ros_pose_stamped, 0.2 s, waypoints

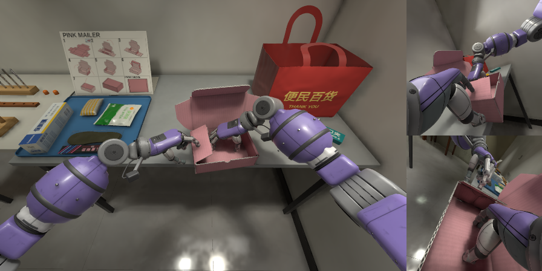R 543 -83 777, 1 1 -100, 15 99 1, 69, tips 15 5 125, 21 89 125, 4 88 125, -12 90 121. L 481 45 833, 13 -57 -81, -53 65 -54, 39, tips 15 -9 124, 15 -83 125, 6 -43 74, -10 -40 66. Base. Head 0 49. Camera 176 1 1265, 66 0 -75, 0 -100 0
right_pose: {position: {x: 0.5427, y: -0.0831, z: 0.7774}, orientation: {x: 0.075, y: 0.997, z: 0.003, w: 0.004}}
right_gripper: {position: 0.0687}
right_thumb: {thumb_x: 0.0149, thumb_y: 0.0050, thumb_z: 0.1248}
right_index: {index_x: 0.0208, index_y: 0.0890, index_z: 0.1252}
right_middle: {middle_x: 0.0037, middle_y: 0.0884, middle_z: 0.1255}
right_ring: {ring_x: -0.0120, ring_y: 0.0902, ring_z: 0.1214}
left_pose: {position: {x: 0.4812, y: 0.0451, z: 0.8326}, orientation: {x: 0.286, y: -0.908, z: 0.307, w: 0.024}}
left_gripper: {position: 0.0390}
left_thumb: {thumb_x: 0.0150, thumb_y: -0.0091, thumb_z: 0.1245}
left_index: {index_x: 0.0147, index_y: -0.0832, index_z: 0.1254}
left_middle: {middle_x: 0.0063, middle_y: -0.0432, middle_z: 0.0741}
left_ring: {ring_x: -0.0099, ring_y: -0.0403, ring_z: 0.0662}
base: {forward: 0.0000, left: 0.0000, turn_left: 0.000}
head: {pan: -0.001, tilt: 0.849}

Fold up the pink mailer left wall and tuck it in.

right_pose: {position: {x: 0.5419, y: -0.0877, z: 0.7641}, orientation: {x: 0.076, y: 0.997, z: 0.000, w: -0.001}}
right_gripper: {position: 0.0774}
right_thumb: {thumb_x: 0.0138, thumb_y: -0.0020, thumb_z: 0.1244}
right_index: {index_x: 0.0206, index_y: 0.0891, index_z: 0.1253}
right_middle: {middle_x: 0.0026, middle_y: 0.0927, middle_z: 0.1271}
right_ring: {ring_x: -0.0121, ring_y: 0.0901, ring_z: 0.1214}
left_pose: {position: {x: 0.4887, y: 0.0383, z: 0.8207}, orientation: {x: 0.239, y: -0.935, z: 0.261, w: 0.012}}
left_gripper: {position: 0.0404}
left_thumb: {thumb_x: 0.0150, thumb_y: -0.0096, thumb_z: 0.1244}
left_index: {index_x: 0.0143, index_y: -0.0848, index_z: 0.1254}
left_middle: {middle_x: 0.0063, middle_y: -0.0434, middle_z: 0.0739}
left_ring: {ring_x: -0.0099, ring_y: -0.0406, ring_z: 0.0655}
base: {forward: 0.0000, left: -0.0001, turn_left: 0.000}
